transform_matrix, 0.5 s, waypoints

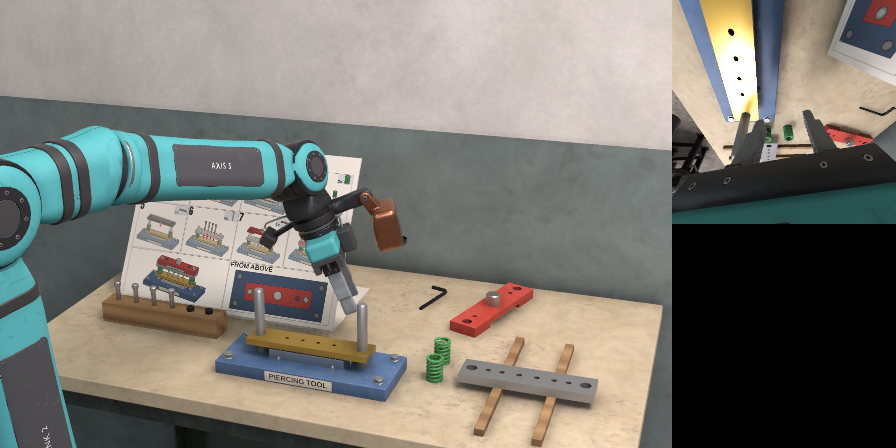R 540 -186 107, 14 -34 -93, 93 38 0, 52. Camera -814 -769 776, 86 38 -35, 40 -92 -1
matrix: -0.352 0.926 0.137 0.540 0.862 0.378 -0.337 -0.186 -0.364 0.000 -0.931 0.107; gripper: 0.052

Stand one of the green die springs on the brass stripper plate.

matrix: -0.768 0.493 0.409 0.556 0.435 0.870 -0.233 -0.291 -0.471 -0.001 -0.882 0.109
